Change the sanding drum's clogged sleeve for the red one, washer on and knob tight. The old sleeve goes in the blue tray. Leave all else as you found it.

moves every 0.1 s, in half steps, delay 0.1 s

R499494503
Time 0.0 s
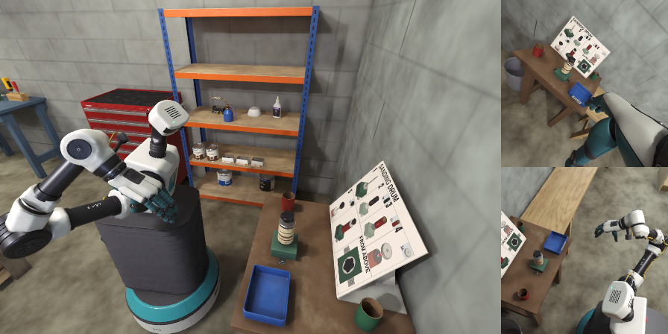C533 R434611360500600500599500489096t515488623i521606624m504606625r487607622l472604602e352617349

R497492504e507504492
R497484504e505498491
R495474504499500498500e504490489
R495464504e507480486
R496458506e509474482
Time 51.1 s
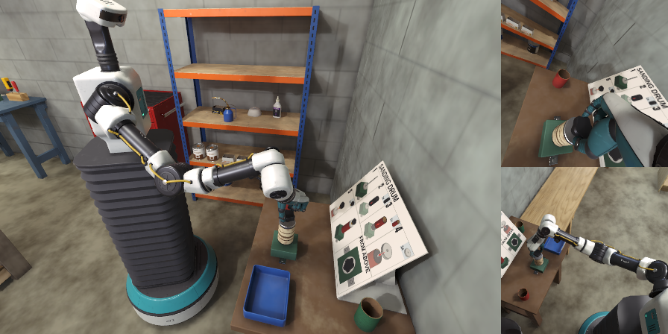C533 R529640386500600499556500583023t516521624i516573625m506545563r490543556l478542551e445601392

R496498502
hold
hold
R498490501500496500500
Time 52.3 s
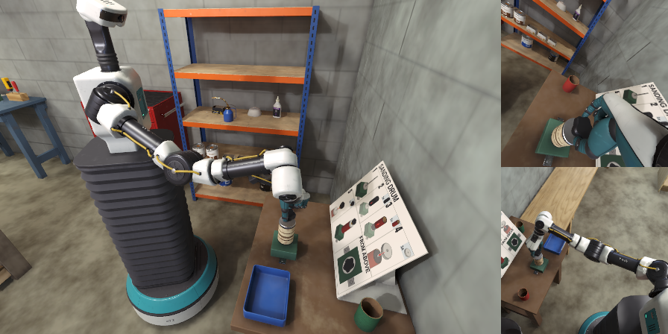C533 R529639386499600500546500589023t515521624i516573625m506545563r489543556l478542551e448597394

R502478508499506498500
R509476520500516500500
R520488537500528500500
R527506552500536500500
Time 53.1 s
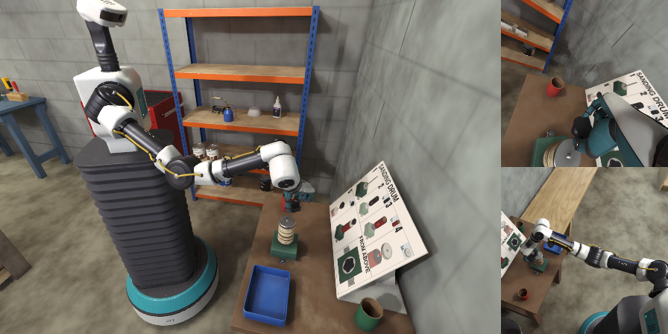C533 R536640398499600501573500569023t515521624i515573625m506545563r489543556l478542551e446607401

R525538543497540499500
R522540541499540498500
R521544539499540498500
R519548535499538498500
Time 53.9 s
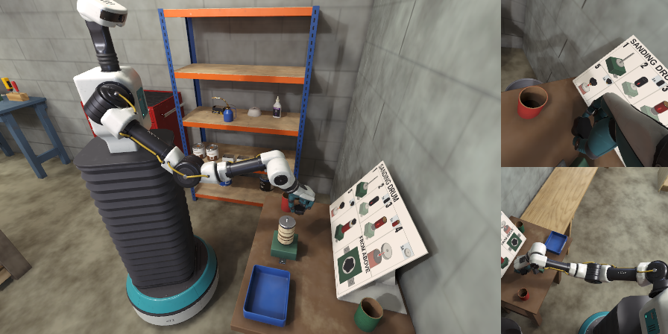C533 R545658411499600501597501525023t515521624i515573625m506545563r489543556l478542551e444616417

R505558515497540499500
R503554512497536499500
R499546507499530498500
R500534504500522500500t501510498i501490498
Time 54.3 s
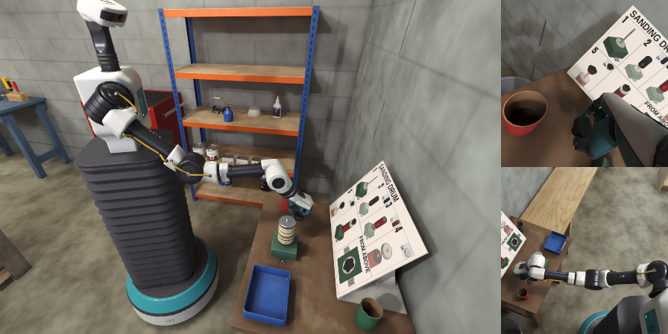C533 R547671414499600500600501497023t515521624i515573625m506545563r489543556l478542551e444617426

R498528501500512500500t500499500i500499500
R498516501t500498500i500502500
Rt500496500i500504500
R496498502t500490500i500510500m500499503r500499502l500499501
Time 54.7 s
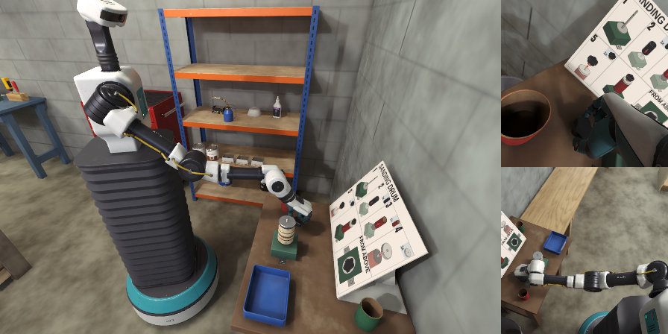C533 R547677415499600500599501489026t515519624i515574626m506545563r489543556l478542551e445617427

Rt500488500i500512500m500499507r501496504l501498505
Rt500491500i500508500m500498507r500499505l500499503
Rt500497500m500499507r500499503l501499505
R496490502500502500500t500494500i500506500m500500505r500501504l501499504
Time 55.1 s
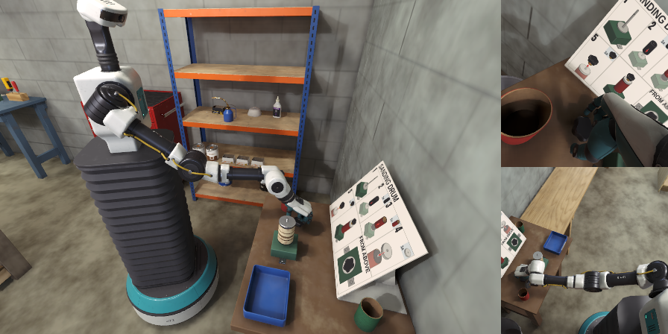C533 R547677415499600500599501489042t515507624i515586626m506543570r490541560l478540555e445617427

R496474502501504497500t500494500i500506500
R496454502505508496500r500501503l500499502
R496438497511516490500i500502500r500500502l500500501
R493432494518526487500m500500501l500500501
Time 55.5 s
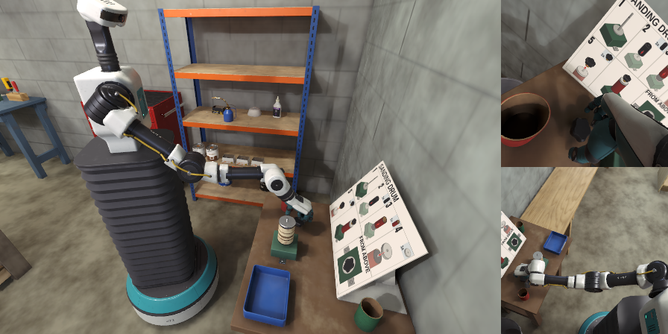C533 R547673415501600501599499487050t515502624i515591626m506543573r490541563l479539558e443618426

R489432490521530483500
R488432488523530483500r500499501
R486434484523530483500
R482436482522530485500r500499501
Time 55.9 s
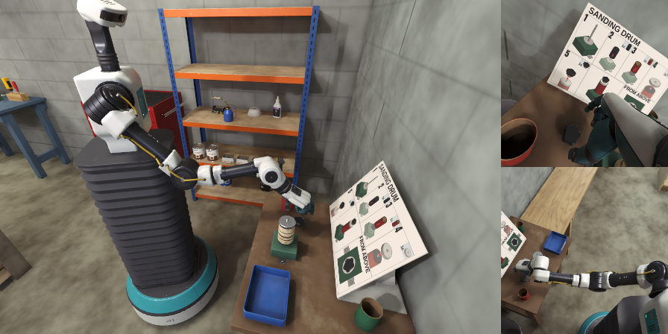C533 R546660413512598513594492468051t515502624i515592626m506543574r490541565l478539559e437624423

R478440477522530485500
R474442473521530483500
R469448468523530483500
R467452463521530483500
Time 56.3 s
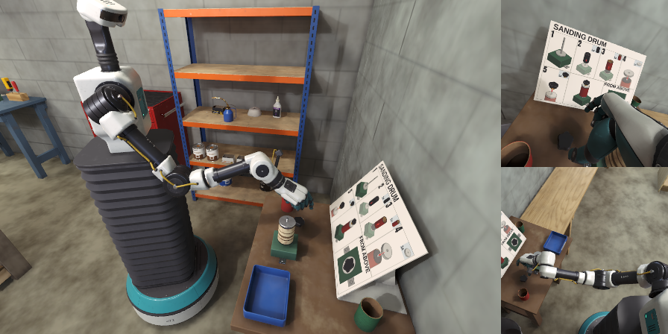C533 R542648408529592525583489445051t515502624i515592626m506543574r490540566l478539559e429629415

R462460458522530485500
R459466455522530485500
R458474453523530483500
R457480452523530483500
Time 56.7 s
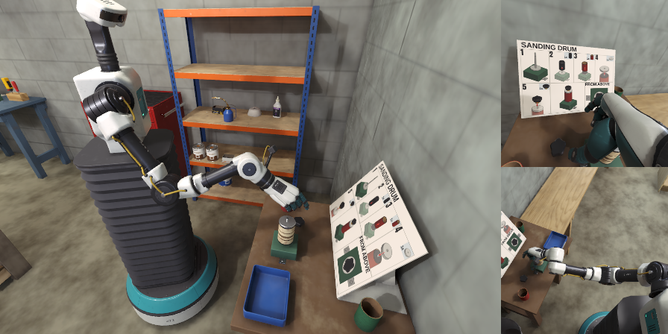C533 R537641401542586530571490430051t515502624i515592626m506543574r490540566l478539559e423631408

R456488450521530483500
R456492450521530483500
R458498453519528484500
R462500458518526487500
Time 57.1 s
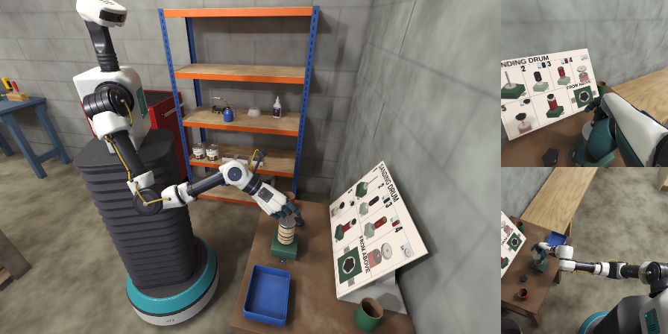C533 R528638390560574532551495414051t515502624i515592626m506543574r490540566l478539559e409632395

R470502470515520489500
R480502481510514493500
hold
hold
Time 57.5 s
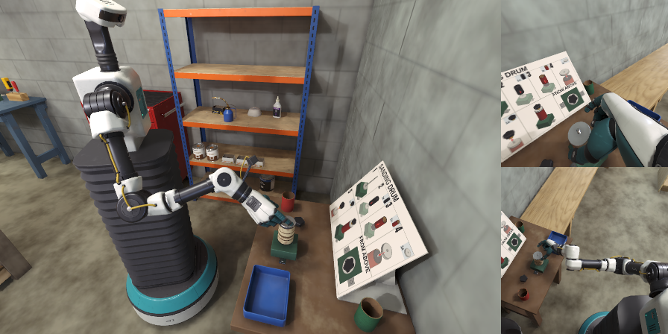C533 R524639384568567530541500409051t515502624i515592626m506543574r490540566l478539559e404632390

hold
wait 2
R500498500
hold
R500498500
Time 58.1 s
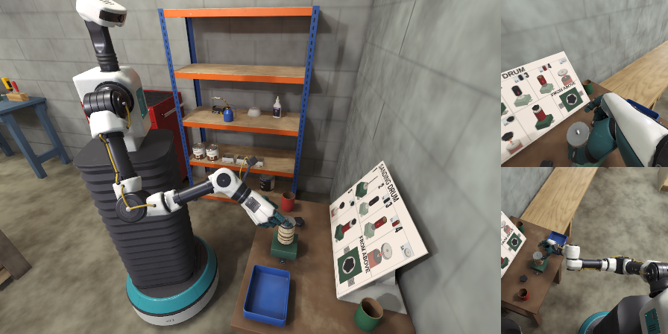C533 R524639383568567530540500408051t515502624i515592626m506543574r490540566l478539559e403632390

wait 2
R504508505
R510522506
R515534508
R516536510t500506500i500495500
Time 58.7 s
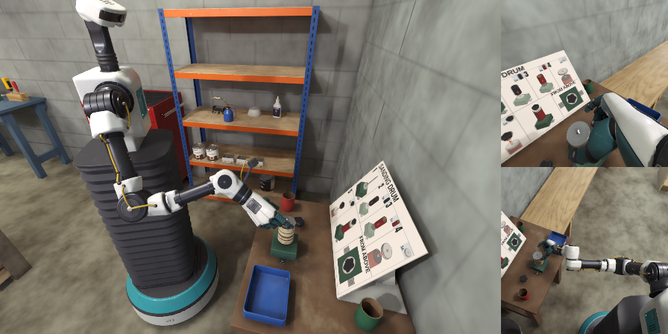C533 R525642384568567530540500408051t515502624i515592626m506543574r490540566l478539559e405633393

R513530509t500512500i500489500
R510522506t500512500i500489500
R504510505t500511500i500489500
Rt500504500i500496500m500500499
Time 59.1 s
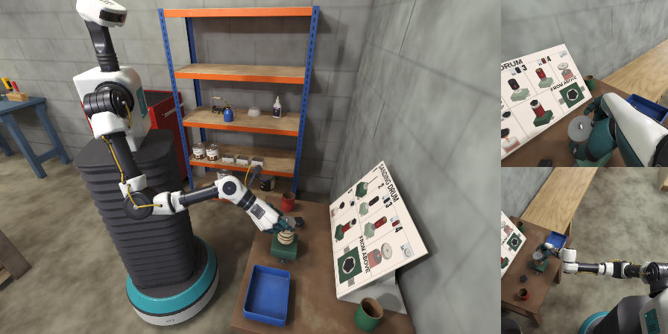C533 R528648385568567530540500408037t515511624i515583626m506543574r490540566l478539559e406634396

Rt501517498i501484498m500500497r500500498l500500498
Rt502531493i503470493r500500497l501500497
Rt503539488i504462488m500500497
R498486501t502530493i503471493m500500497r500500497l501501497
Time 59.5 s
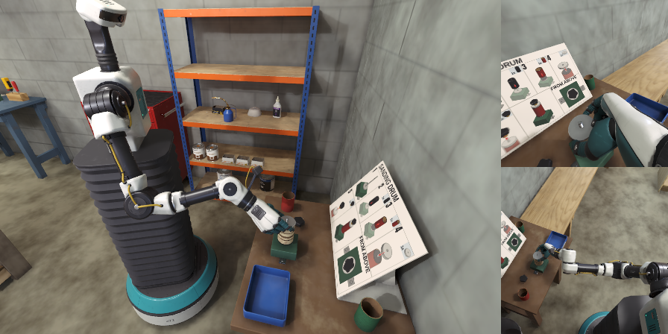C533 R528648385568567530540500408030t515516624i515579626m506543572r490540564l479539557e406635397

R498470501t502527494i504473494m500500497r500500497
R501448506500502500500t501522496i504478496m500500497l500500498
R507430514500506500500t500514498i502486498m500500497r500500497l500500498
R519440535499512498500t499505499i500494499m500500497l500500498
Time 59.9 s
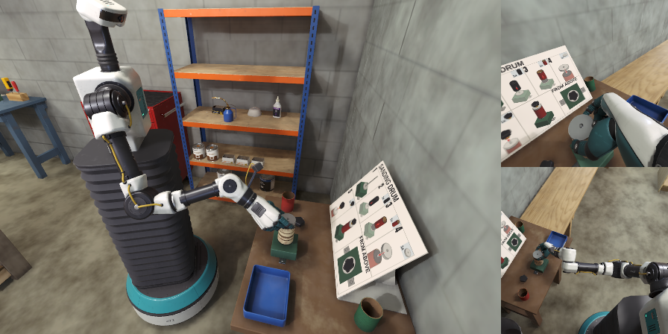C533 R528642385568567529539500408031t515516625i515579626m506543568r490540561l479540555e408634396

R538472566499516498500t499504499i500495499m500500497r500501497l500501498
R550514587500518500500t500508499i501492499m500501498r500501499
R554544590500520500500t501514499i501487499r500502499
R547566580500520500500t502522497i502479497
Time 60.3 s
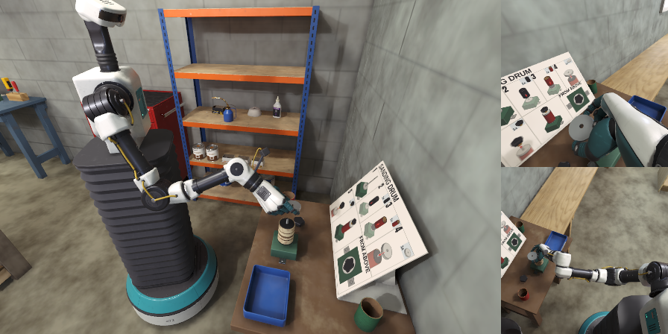C533 R534638395571566523531500405032t514514624i515579625m506544565r490541558l479541553e417635412

R540582570500520500500t502525495i502476495l500501499
R530590559499518498500t502524495i503476495m500500499r499501499
R524598551499518498500t502522496i503478496
R517592536499516498500t502520497i503480497r499501499
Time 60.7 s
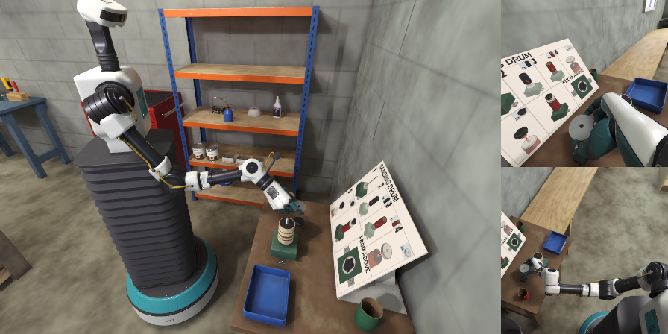C533 R543654409573567513517500402031t514516624i514579625m506544564r490542557l478541552e424634430

R508580523502516499500t502519497i502481497m500501499r500501499l500500499
R502562510502512499500t501510499i501491499
R498542505t500501500i499500500m500500501r500499500l500500501
R496522502t500498500i500502500m500499501r500499501l500500501
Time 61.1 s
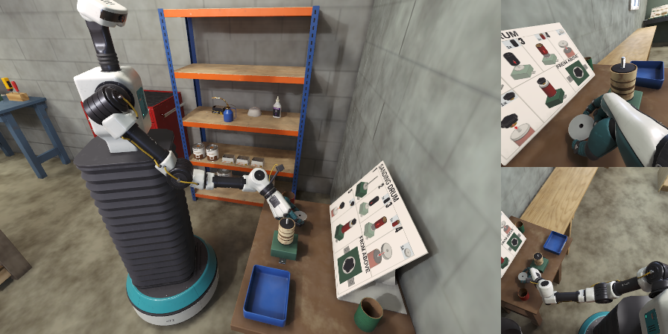C533 R546672414575566505507500400032t515515625i516579625m506545563r490543556l478542551e430630435

Rt500496500i500504500
Rt500489500i500509500m500499502r500500502l500500501
Rt500488500i500511500m500499506r500500503l500500503
Rt501492500i500506500m500499507r500499504l501498505
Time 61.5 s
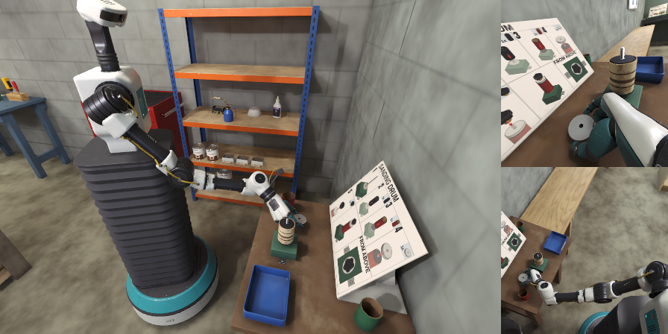C533 R546674414575566505507500400042t514508625i515587626m506544565r490542558l478542552e430630435

Rt501498500m500500506l501499503
Rm500500504r500497504l501498504
Rm500500503r500499505
R498494501m500500502r500499503l501499503
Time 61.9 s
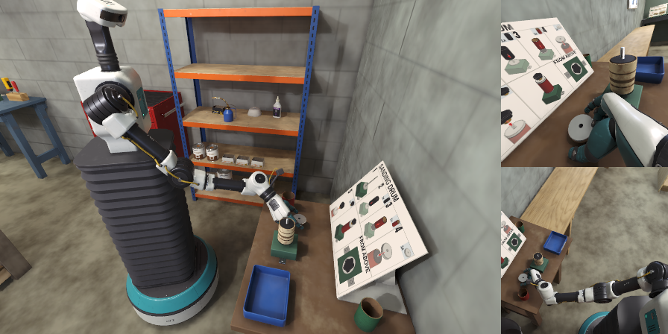C533 R546674414575566505507500400049t515503625i515590626m506543572r490541562l478540556e430630435

Rr500500502
Rr500500501
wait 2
R489476501t500498500i500502500
R479452499500496500500
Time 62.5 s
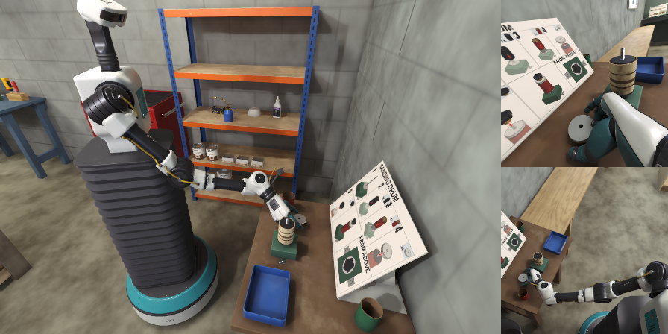C533 R546674414575566505507500400049t515503625i515590626m506543574r490540566l479539559e429630435

R467424496500490500500
R460408490498486501500
R454398482498484501500
R451396472500482500500
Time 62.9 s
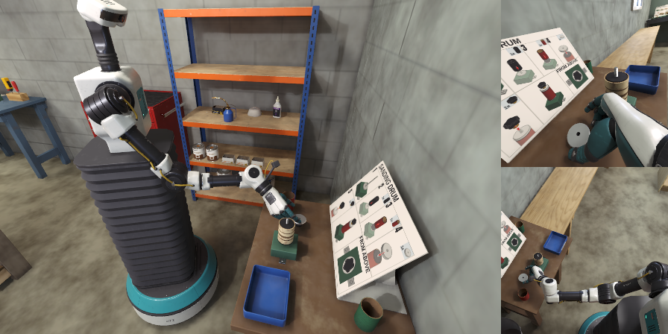C533 R539659412574567510513500401051t515501625i515592626m506543574r490540566l479539559e420636432

R447400459500482500500
R445406444500482500500
R445426426498482501500
R447450412498482501500
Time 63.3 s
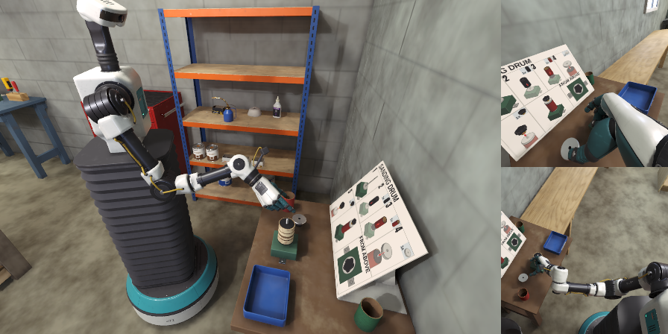C533 R529641404572567519525500403051t515501625i515592626m506543574r490540566l479539559e412639418

R461488403498482501500
R475524406500482500500
R500552434501484502500
R518562474500490500500t500502500i500497500
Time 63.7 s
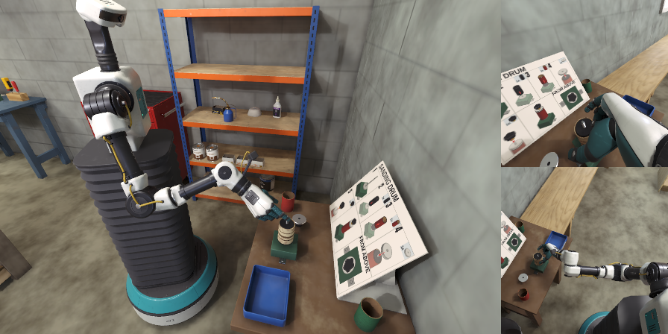C533 R523641385569567527537500407051t515501625i515592626m506543574r490540566l479539559e403634393

R528554502500496500500t500510500i500489500
R523540511i500489500
R512520507t500510500i500489500
Rt500509500i500496500
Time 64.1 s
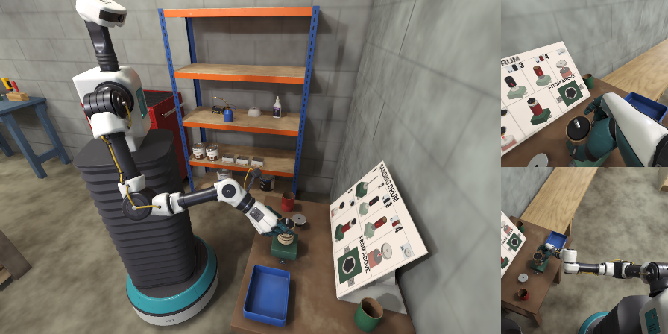C533 R527652385568567530540500408038t515510625i515582626m506543574r490540566l479539559e405635397

Rt500507500i500495500
Rt500498500i500497500
Rt500501499i501492499m500500498r500501498l500500499
R499488503t500504499m500500497r500500497l500500497
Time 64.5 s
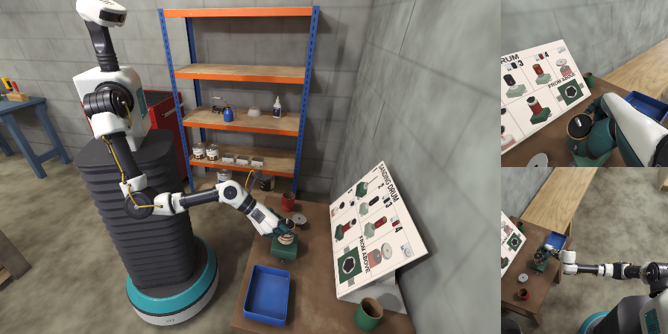C533 R527652385568567530540500408033t515513625i515579626m506543574r490540566l479539559e405635397

R499468503t500508499i500493499m500500497l501500497
R499444503t500509499i500493499m500500497r500500497
R499422503m500500497r500500497l501501498
R498410501m500500497l500500498
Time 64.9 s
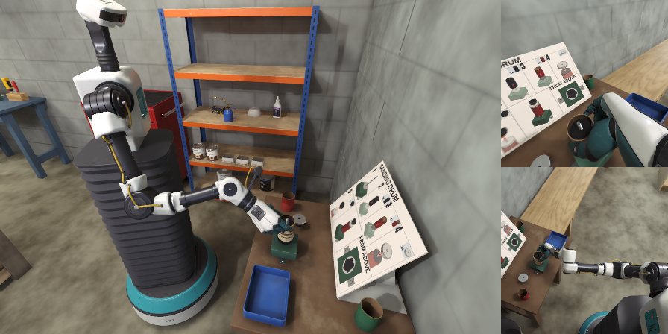C533 R528645385568567529540500408032t515513624i515577625m506543570r490540562l479539556e407634395

R497400499500502500500m500500497r500500497l500500498
R491410486500504500500m500500497l500500498
R479436455500510500500
R465470426500514500500
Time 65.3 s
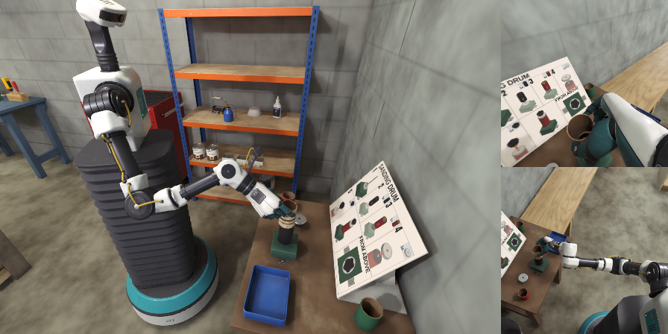C533 R527628383569567528538500407032t515513624i515577625m506543566r490540559l479539554e409628387

R458510407500518500500m500501498r500501499l500501499
R457540410500518500500
R460560411500518500500
R461566419500516500500r500501499l500501499
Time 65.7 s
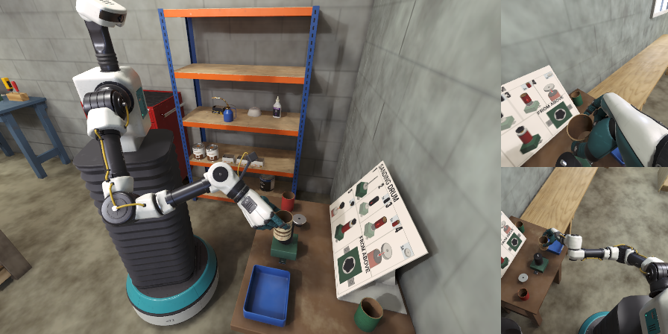C533 R519632365571567520527500404033t515513624i515577625m506544564r490541558l478540553e399619372

R465574421498518501500
R468580427498518501500
R470588432500518500500
R473584444500516500500
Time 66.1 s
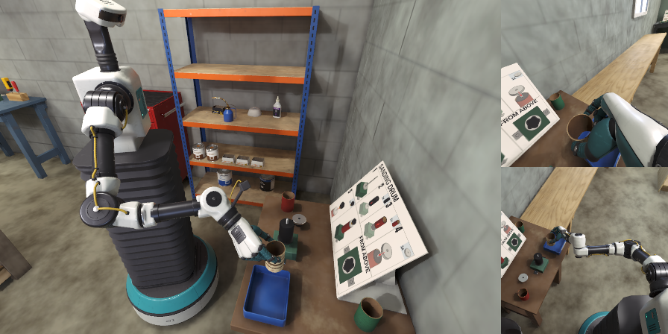C533 R514645350573568513517500401033t515513624i515577625m506544564r490541558l478541552e394618369

R478576459500514500500
R487564477499510498500t500504500i500495500r500501500
R496546491499506498500t500501500i500499500r500501500
R497530499t500498500i500502500r500499500
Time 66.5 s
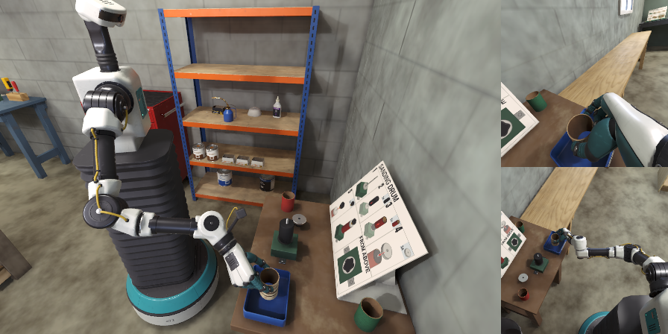C533 R510661341574567506508500400033t515513624i515577625m506544564r490542557l478541552e392623374

Rt500496500i500504500r500499500
R499502503t500492500i500509500m500500502r500499501l500499501
Rt500488500i500514500m500499505r500500502l501498503
Rt500492500i500511500m500500506r500499506l501497503
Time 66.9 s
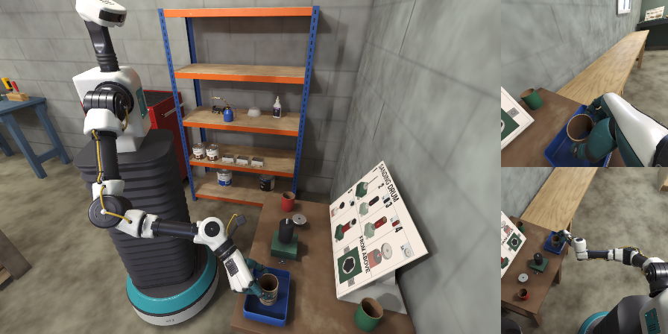C533 R509665341574567505507500400042t515507624i515584626m506544565r491541558l478541552e393625376

Rm500500506l500499505
Rm500500505l500500504
Rt500501500r500500502
Rm500500502r500500502l501500502
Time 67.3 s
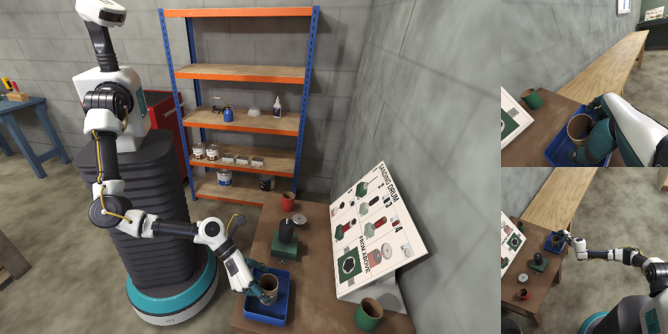C533 R509665341574567505507500400052t515501624i515592626m506544573r491540564l479539558e393625376

R502496504m500500501
Rm500500501r499500502l500500501
hold
R498498501
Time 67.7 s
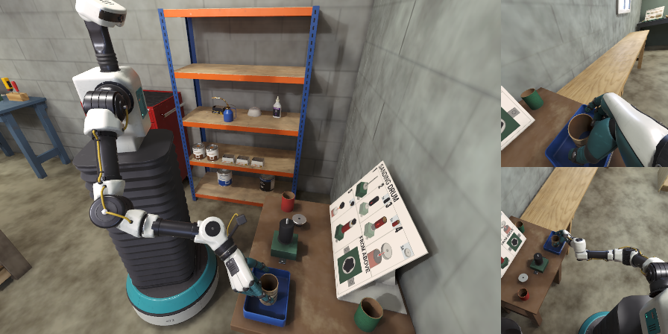C533 R510665341574567505507500400052t515501624i515592626m506544574r490540566l479539559e393625377

R498496501
R491480500
R485458501
R479432512498494501500
R479412526500486500500
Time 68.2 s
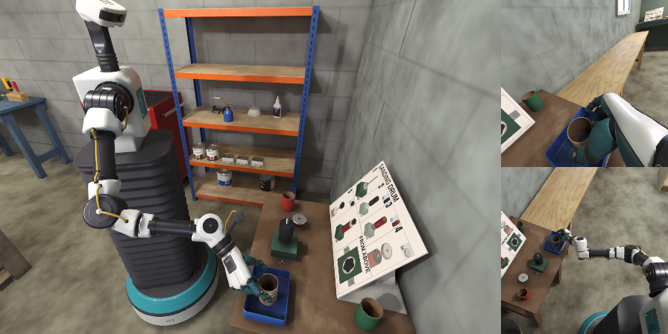C533 R507658341574567505507500400052t515501624i515593626m506544574r490540566l478539559e390620371

R488408554500478500500
R502418579500476500500
R515436597501474502500
R523446604501474502500
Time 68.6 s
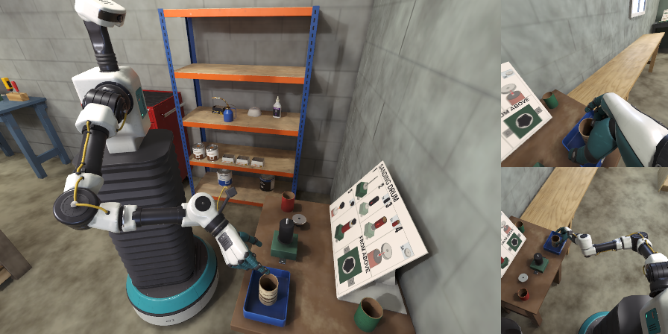C533 R506643355572567517523500403052t515501624i515593625m506544574r490540566l478539559e387607360

R529458608500474500500
R533466611500474500500
R537474611500474500500
R537478611500474500500
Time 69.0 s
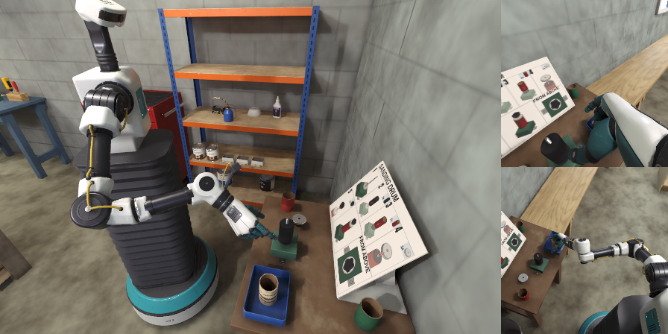C533 R512636376568567529539500408052t515501624i515593625m506544574r490540566l478539559e392621371

R540488612500474500500
R540494612500474500500
R542502611500474500500
R542506611500474500500
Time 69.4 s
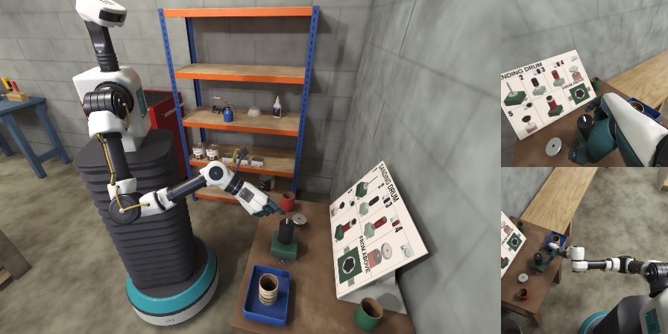C533 R520635398562567540554500416052t515501624i515593625m506544574r490540566l478539559e401634393

R543516610500474500500
R543524604499474498500
R544538601499474498500
R543548595500474500500
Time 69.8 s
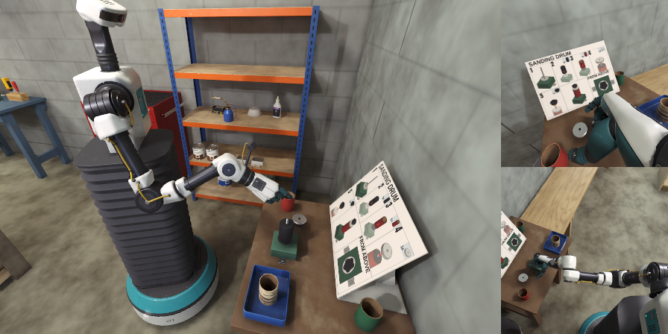C533 R528640419554567550568500427052t515501624i515593625m506544574r490540566l478539559e410639414

R540558585500476500500
R536564571500478500500
R526558550500482500500
R516544528500488500500
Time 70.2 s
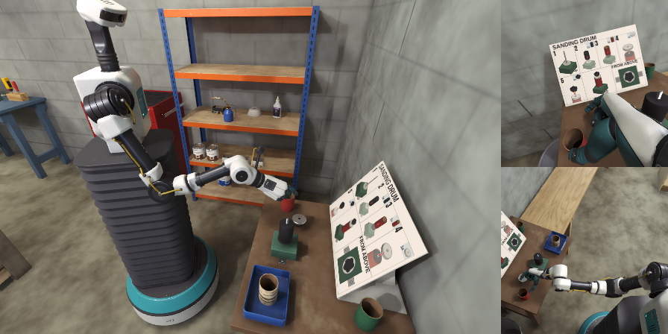C533 R535653434545568558579500438052t515501624i515593625m506544574r490540566l478539559e415638425

R506524513
R500508504502498499500
hold
hold
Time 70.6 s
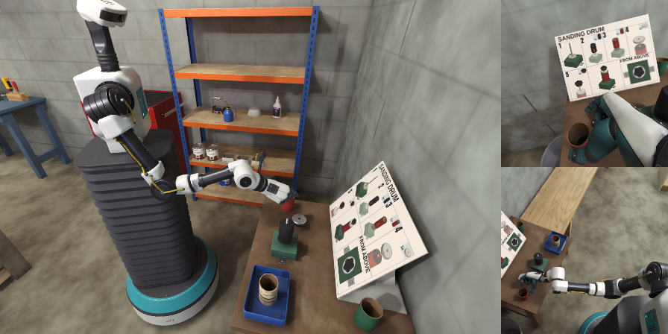C533 R536656436544567560580500441052t515501624i515593625m506544574r490540566l478539559e415638425

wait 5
R500510504
R504524509
R509534514
R511536515t500506500i500495500
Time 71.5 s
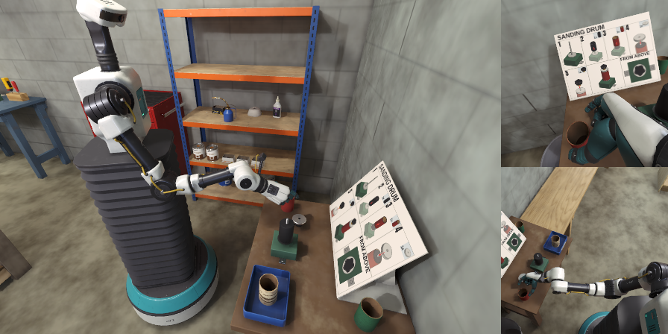C533 R537660436544567560580501441052t515501624i515593625m506544574r490540566l478539559e416638426

R509532514t500512500i500489500
R505522511t500512500i500489500
R501508506t500511500i500489500
R499500503t500502500i500498500
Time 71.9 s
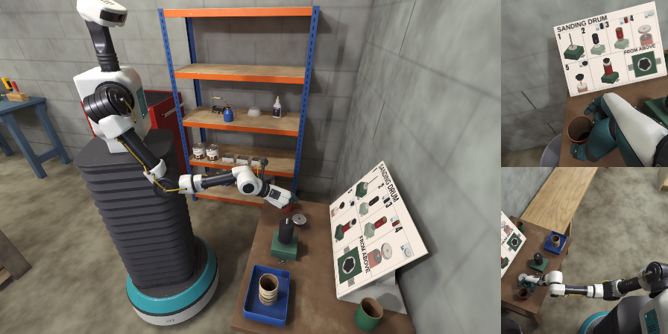C533 R539665438544567560580501441037t515511624i515583626m506544574r490540566l478539559e417638428

Rt501506500i501494500m500500497r500500497l500500498
Rl501500497
Rt501507499i501493499m500500497
R498486501t500508499i501493499m500500497r500500497l501501497
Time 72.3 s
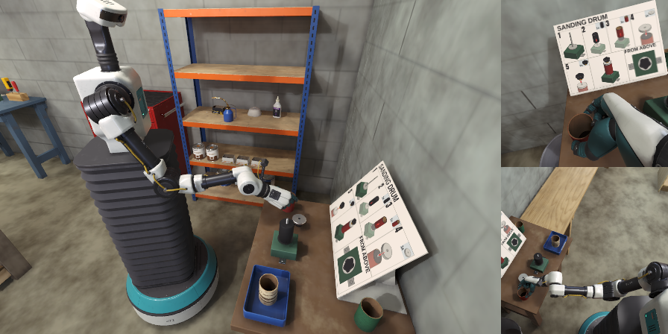C533 R539666438544567560580501441032t515514625i515580626m506544572r490540564l479539557e417637428

R496468497497504499500i501492499m500500497
R493442486497510499500m500500497r500500497l500500498
R487420468500516500500m500500497r500501497l500500498
R484408448500520500500
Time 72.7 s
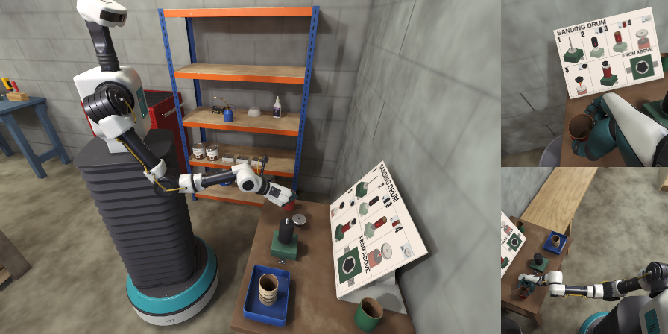C533 R539661437546567558579500438032t515515624i516579625m506544568r490540561l479540555e417638429

R483410435500522500500i500493499m500500497r500501498l500501498
R481414427500522500500
R479420424500522500500
R480426421500522500500m500501499r500501499l500501499
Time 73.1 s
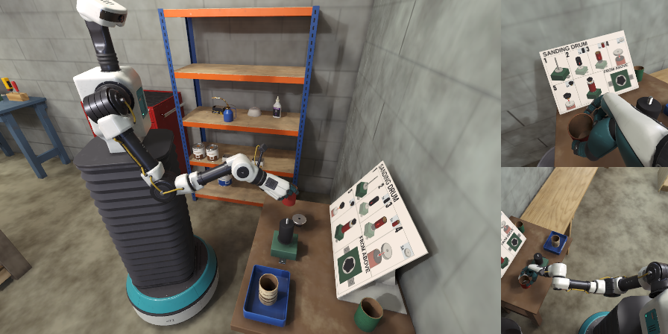C533 R536642423554567550568500426032t515515624i515579625m506544565r490541558l478541553e416637419

R478430417500522500500
R478434415500522500500
R478438411498522501500
R478446406500524500500
